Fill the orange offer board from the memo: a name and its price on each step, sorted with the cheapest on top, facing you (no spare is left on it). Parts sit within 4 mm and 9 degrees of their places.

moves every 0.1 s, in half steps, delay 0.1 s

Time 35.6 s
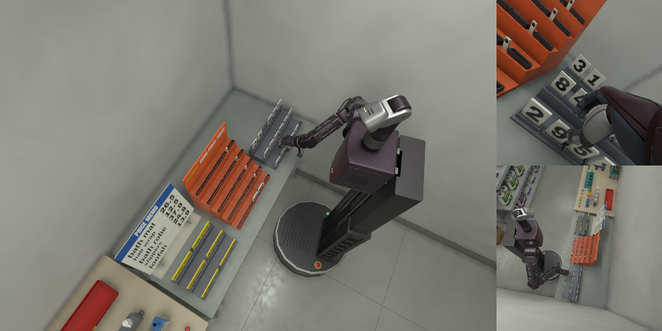C563 R546844446487599506414486548026t513520604i520559605m505558605r492534556l482533550e623767457

hold
hold
hold
R497516501501500498500t500504500i500495500m500496500
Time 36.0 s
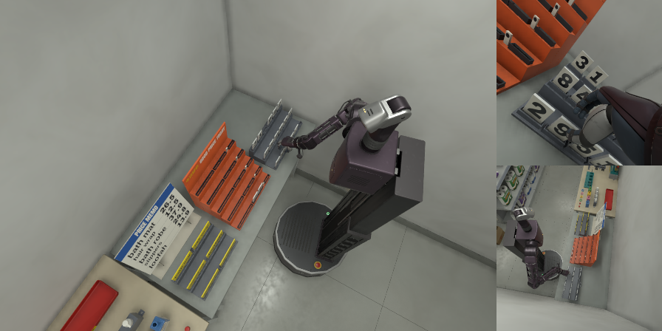C563 R546846446487599507414486548026t513520604i520559605m505558605r492534556l482533550e623768455

R496532501
R496540499i500495500m500495500
R497540497t500503500i500495500m500495500
R499526497t500503500i500495500m500495500
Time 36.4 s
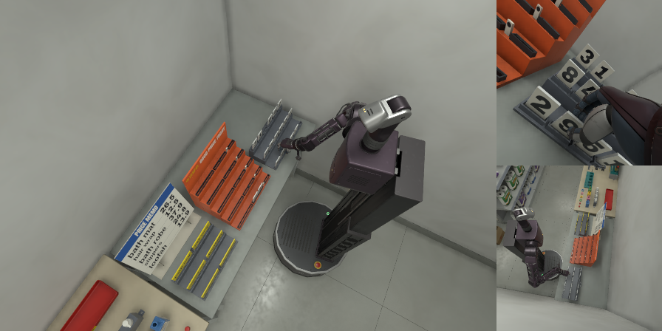C563 R545852446488599507413486548017t513523604i520553605m505553605r492534556l482533550e621771453

Ri500495500m500495500
Rt500503500i500495500m500495500
Rt500503500i500495500m500495500
R498500499t500504500i500494500m500495500
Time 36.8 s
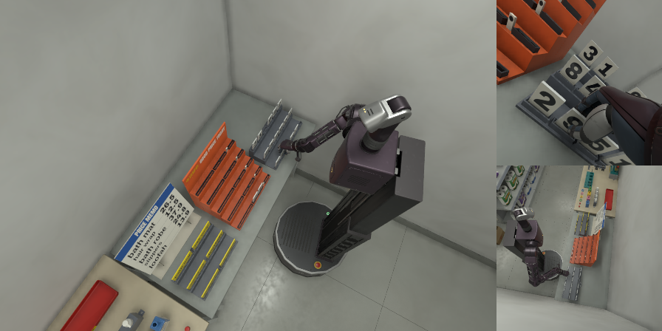C563 R545855446488599507413486548008t513527604i520547606m505547605r492534556l482533550e621773450

Rt500504500m500495500
Rt500504500
Rt500503499i499497499m500499499
Rt501508497i499496498m499497497r500500498l500500498
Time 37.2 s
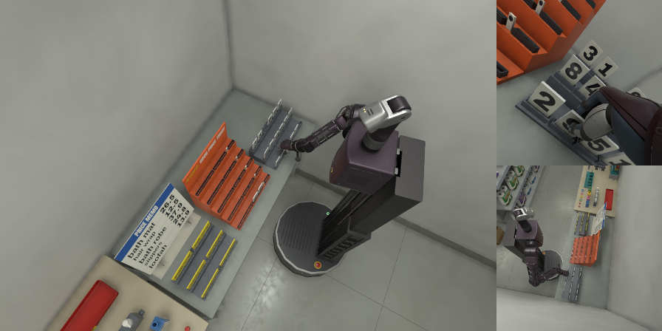C563 R545855446488599507413486548002t513529605i520544606m506543606r492534556l482533550e621773451

R499498497t501509497
R499478497t501510497i499495498m499495498r500500497l500500498
R501452498l500500498
R499422497r500500498
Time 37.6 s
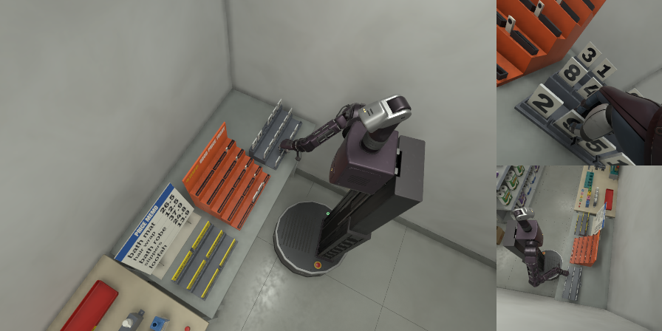C563 R545852446488599507414486548001t513530604i520543605m505543605r492534553l482533548e621772451

R497402497r500500498l500500498e508448551
R491390489e501448549
R483396475r500500498l500501498e493464534
R465432446e480510497
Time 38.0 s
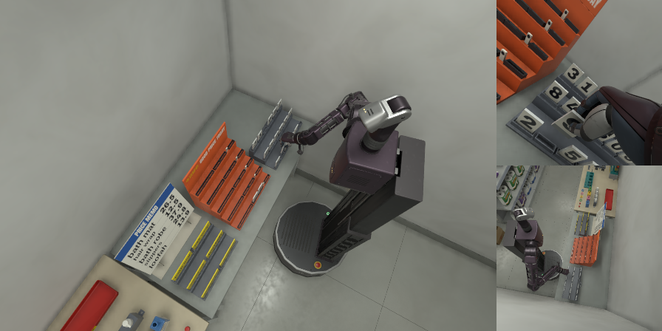C563 R544829444488599507413486548001t513530604i520543605m505543605r492534551l482534545e623761462

R451474420r500500498l500501498e461552464
R440512406
R439532406
R440540406r500501499l500501499
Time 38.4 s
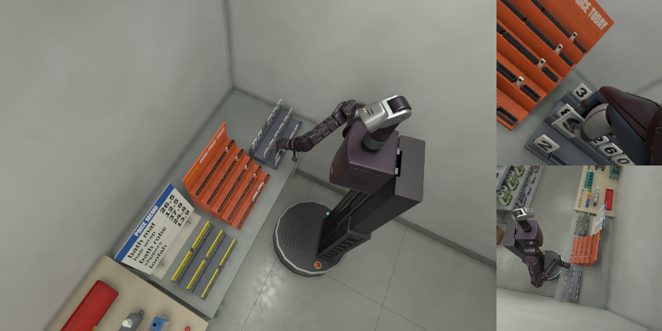C563 R533829427488599507414486548001t513530604i520543605m505543605r492534549l482535544e613775450

R444544408
R449556418e447546425
R460564436
R477562463r499501499
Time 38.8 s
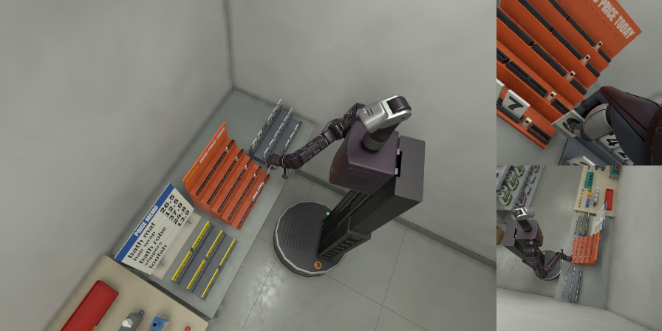C563 R523838412488599507413486548001t513530604i520543605m505543605r492535548l482536543e605783438

R494550485
R501528498
R502510501
hold
